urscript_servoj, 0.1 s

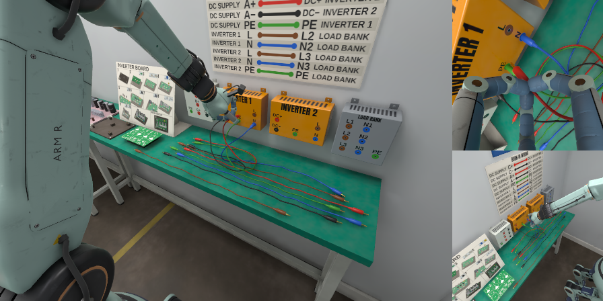R joints -16 11 109 -59 23 -112, 561 89 179, 63 -13 -77, -78 0 -63, 0, tips 0 -5 131, 9 4 133, -9 4 133. Torso joints 189. Camera -2 -275 519, 66 47 -58, 55 -84 -6
servoj([-0.2873, 0.1924, 1.9110, -1.0295, 0.4033, -1.9588])
rq_move(254)
set_thumb([0.000, -0.005, 0.131])
set_index([0.009, 0.004, 0.133])
set_middle([-0.009, 0.004, 0.133])
set_torso([0.189])

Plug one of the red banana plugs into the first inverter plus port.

servoj([-0.3543, 0.2139, 1.8792, -1.0544, 0.3677, -2.0061])
rq_move(252)
set_thumb([0.000, 0.005, 0.124])
set_index([-0.009, -0.005, 0.118])
set_middle([0.009, -0.005, 0.118])
